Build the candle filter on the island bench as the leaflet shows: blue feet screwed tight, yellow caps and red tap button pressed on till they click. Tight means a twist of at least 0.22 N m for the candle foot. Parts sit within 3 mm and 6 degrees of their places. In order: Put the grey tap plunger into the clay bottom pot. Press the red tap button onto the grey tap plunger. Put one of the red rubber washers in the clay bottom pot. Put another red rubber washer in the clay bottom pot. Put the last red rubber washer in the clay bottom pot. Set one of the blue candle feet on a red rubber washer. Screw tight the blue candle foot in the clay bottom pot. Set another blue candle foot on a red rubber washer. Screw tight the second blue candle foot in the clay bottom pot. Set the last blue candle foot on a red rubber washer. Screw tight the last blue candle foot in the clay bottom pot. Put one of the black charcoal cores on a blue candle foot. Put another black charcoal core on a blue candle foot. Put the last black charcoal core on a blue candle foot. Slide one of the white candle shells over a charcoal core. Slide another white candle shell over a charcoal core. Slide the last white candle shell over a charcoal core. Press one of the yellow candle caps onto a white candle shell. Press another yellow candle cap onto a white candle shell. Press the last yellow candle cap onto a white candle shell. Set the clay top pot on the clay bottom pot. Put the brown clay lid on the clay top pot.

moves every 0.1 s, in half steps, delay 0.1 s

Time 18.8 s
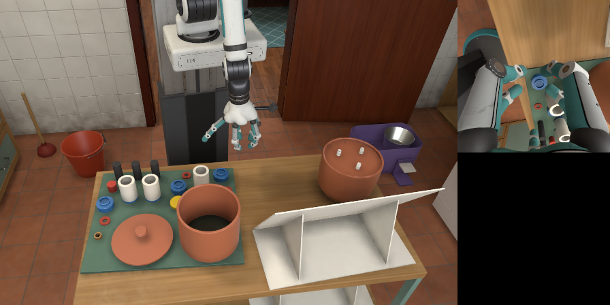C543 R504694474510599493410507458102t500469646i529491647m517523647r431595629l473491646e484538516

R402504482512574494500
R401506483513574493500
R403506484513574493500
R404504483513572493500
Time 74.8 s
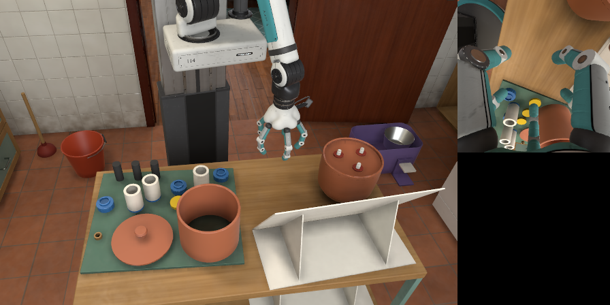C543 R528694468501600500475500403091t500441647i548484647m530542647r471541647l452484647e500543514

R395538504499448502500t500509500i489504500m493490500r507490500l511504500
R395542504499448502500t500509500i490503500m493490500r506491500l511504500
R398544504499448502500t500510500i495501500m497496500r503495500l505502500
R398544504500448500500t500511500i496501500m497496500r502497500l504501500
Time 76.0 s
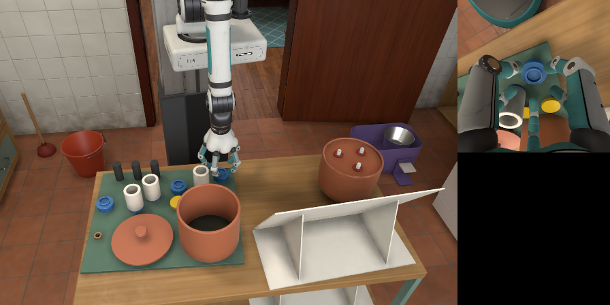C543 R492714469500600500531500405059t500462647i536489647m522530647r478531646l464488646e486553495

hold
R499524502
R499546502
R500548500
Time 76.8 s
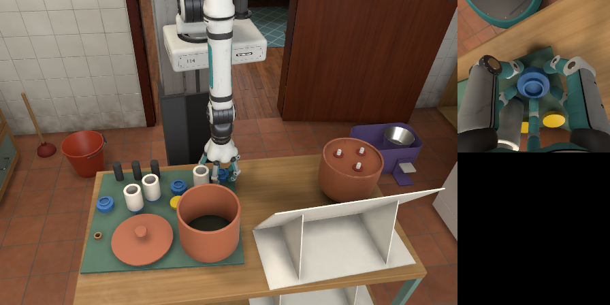C543 R492724469500600500531500405060t500462647i536488646m522530647r478531646l464488647e488561488

hold
R497498500498500499500t500502500i499501500m499498500r501499500l501501500
Rt500505500i496502500m497495500r502496500l504502500
Rt500505500
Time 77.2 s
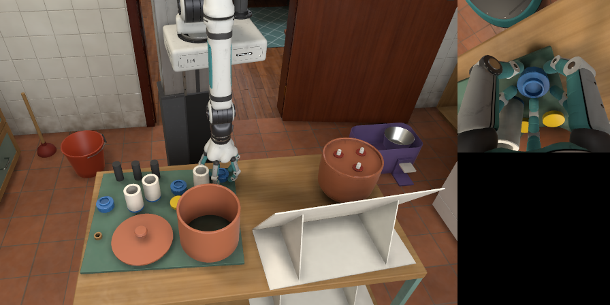C543 R492724469500600500531500405054t500465647i534489646m520527647r479529646l466489647e488561488

Rt500505500i496501500m497495500r502496500l505501500
Rt500505500i495501500m496496500r503497500l505501500
Rt500500499m499499499r503497500l505501500
Rt500499500i498500500r503497500l500500499
R499500502t500504499i497501499m497495498r501498499l504501499
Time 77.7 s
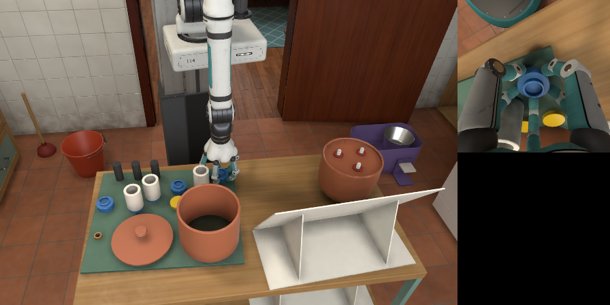C543 R492724469500600500531500405049t500466647i531490647m519526647r481526647l469490647e488561488

R499498502t500509497i491503496m493490496r504494497l509503496
R499486502t500513496i486505494m490486494r508490495l515505494
R499474502t500513495i485505493m489486493r509488494l516505493
R499460502
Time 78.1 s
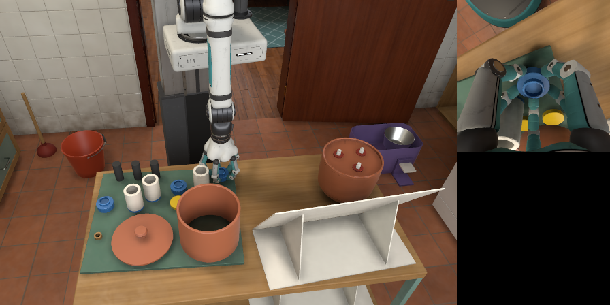C543 R492720469500600500531500405046t500469646i529491646m518525647r482525646l470491646e487559490

R498456503i486504494
R499470502m490486493
hold
R497498500
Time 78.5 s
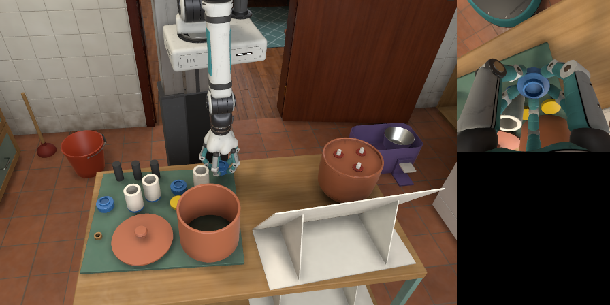C543 R492715469500600500531500405046t500469646i529491646m518525647r481525646l470491646e486554494

hold
R502496501500496500500
R520482498500484500500
R541468494500468500500
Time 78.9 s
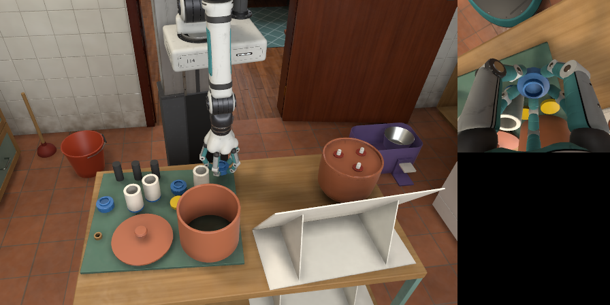C543 R494714469500600500536500407046t500469646i529491646m518525647r481525646l470491646e487553495

R557464492500446500500l516503493
R567466489500432500500
R568468488500426500500
R568468488500426500500
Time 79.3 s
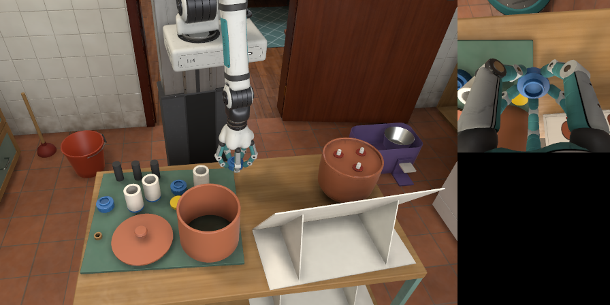C543 R508707466500600500574500433046t500469646i529491646m518525647r481525646l470491646e494549502

R568470488500426500500
R567470489500426500500
R567468489501426498500
R568468488501426498500
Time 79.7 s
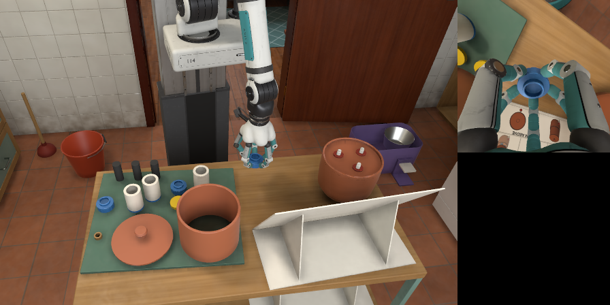C543 R525700463500600500599501489046t500469646i529491646m518525647r481525646l470491646e500548506

R568472488498426499500
R570472489498426499500
R570472489501426498500
R568474488501426498500
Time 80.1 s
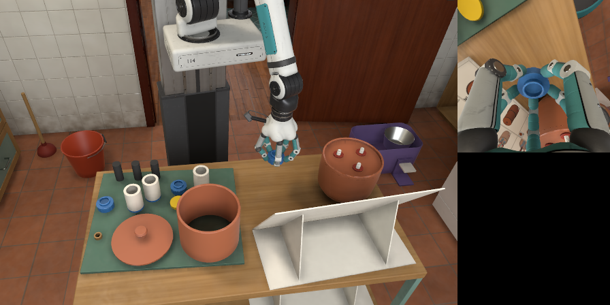C543 R540694460500600500590500543046t500469646i529491646m518525647r481525646l470491646e505548509

R568474488500426500500
R570474489500426500500
R570476489500426500500
R570478489500426497500i486503495m489487494r510488494
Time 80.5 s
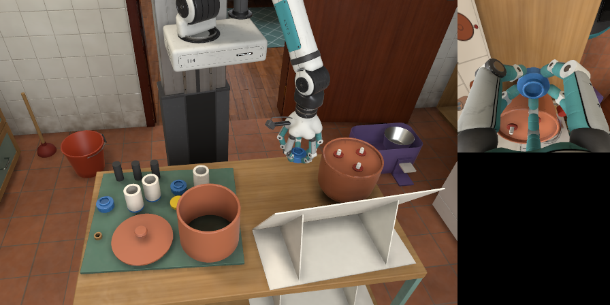C543 R554690458499600500560501580046t500469646i529491646m518525647r481525646l470491646e511551510

R570476489500426497500
R570478489500426500500
R571478487500426500500
R571480487500426500500
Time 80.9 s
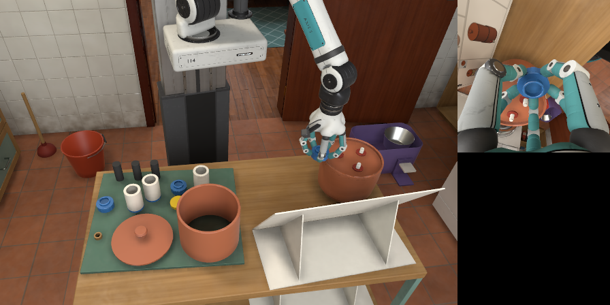C543 R572685455499600500501500600045t500469646i529491646m518524647r482525646l470491646e517555510

R571480487498426499500
R571480487501426498500
R574482487501430498500
R573490489498442499500
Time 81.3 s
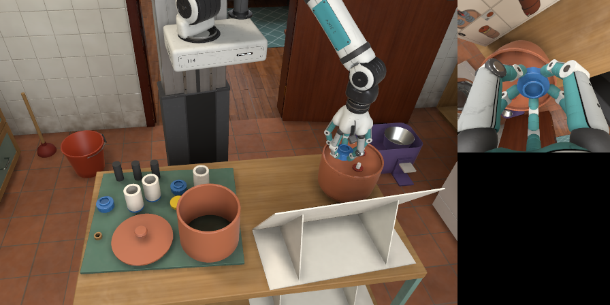C543 R588681451500600500450500587045t500469646i529491646m518524647r482525646l470491646e524562509

R555516492498466499500
R535536494
R515530497
hold
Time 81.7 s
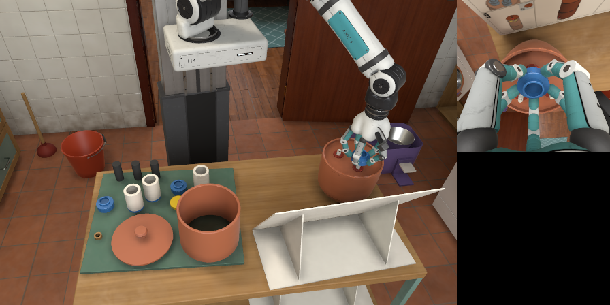C543 R596687450499600500442500582045t500469646i529491646m518524647r482525646l470491646e530570507

hold
Ri486503494m489487493l516502494
hold
R497498500500498500500
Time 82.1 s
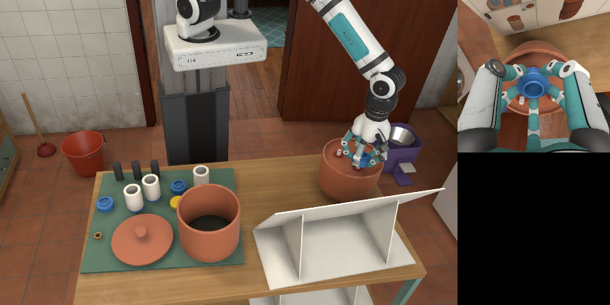C543 R595687450500600500442500582045t500469646i529490646m518524647r482525646l470490646e530570507

R496504502
R496512502
R496518502
R497518500
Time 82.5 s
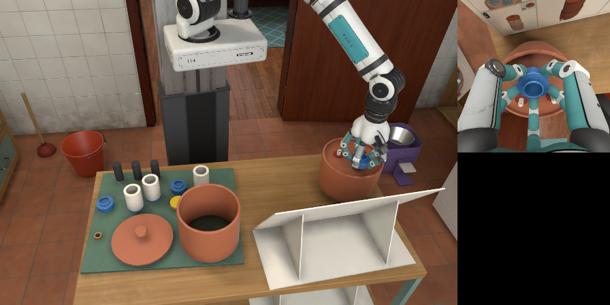C543 R595690450500600500442500581045t500469646i529490646m518524647r482525646l470490646e530571506

R497514500
R499506502
hold
hold
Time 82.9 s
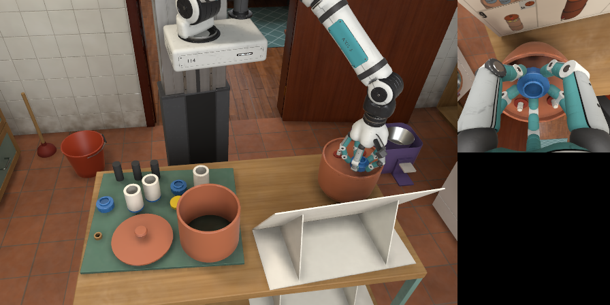C543 R595692450500600500442500581045t500469646i529490646m518524647r482525646l470490646e531572506

R499500502500544500500t500511496i487503495m489488494r509488494l515502494
R497500500500588500500t500510496i488503495m490489494r508489494
R497500500498606499500
R497500500498606499500i489503496m490490495r508490495l514501495
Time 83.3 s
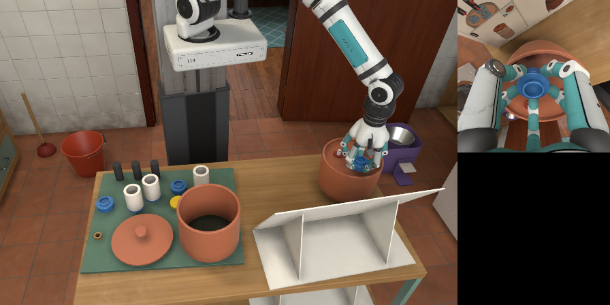C543 R595692450499600500488500599045t500469646i529490646m518525647r481525646l470490646e531572506

R497500500500606500500m491490495
R497500500500608500500
R497500500498608499500
R497500500498608499500
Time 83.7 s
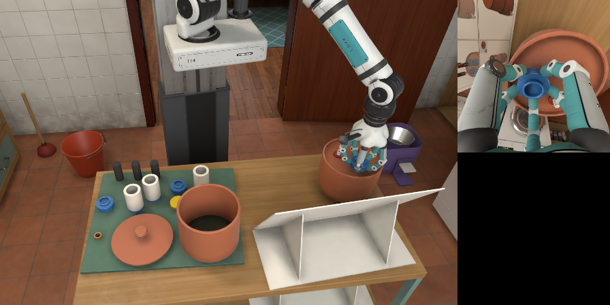C543 R595692450500600500569500572046t500469646i529491646m518525647r482525646l470490646e531572506

R497500500500608500500
R497500500500606500500
R497500500498606499500
R496500499498608499500
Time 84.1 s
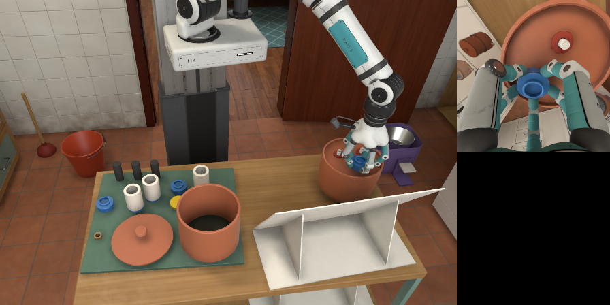C543 R595692450500600500599500512046t500468646i529490646m518525647r482525646l470490646e531572506

R496500499500608500500
R496500499500608500500
R494500501500606500500
R494500501500606500500
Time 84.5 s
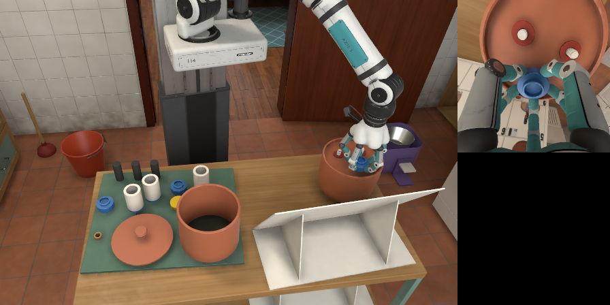C543 R595692450500600500578500438046t500468646i529490646m518524647r482525646l470490646e531572506

R494500501500608500500
R496500502500608500500
R496500502500608500500
R496500502500606500500
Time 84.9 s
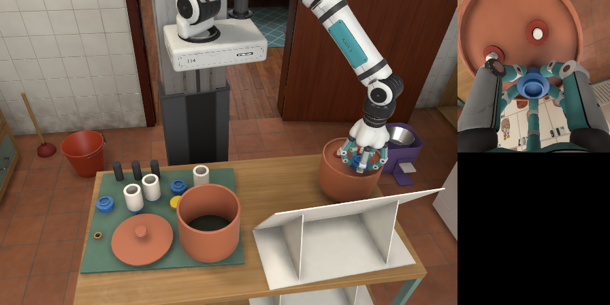C543 R595692450500600500511500401046t500468646i529490646m518524647r482525646l470490646e531572506

R496500502499606502500
R496500502500608500500
R496500502500608500500
R496500502500606500500
